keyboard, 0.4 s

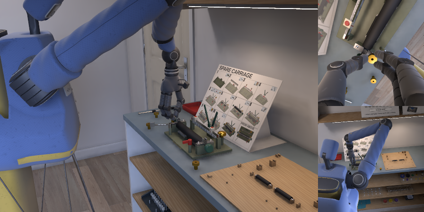R 38 502 1462, 0 100 1, -68 0 -73, 14, tips 0 -18 176, 15 18 177, -15 18 177. Base. Camera 597, -1 30 95, 100 5 0

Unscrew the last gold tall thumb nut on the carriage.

> a2 w1 q43 x14
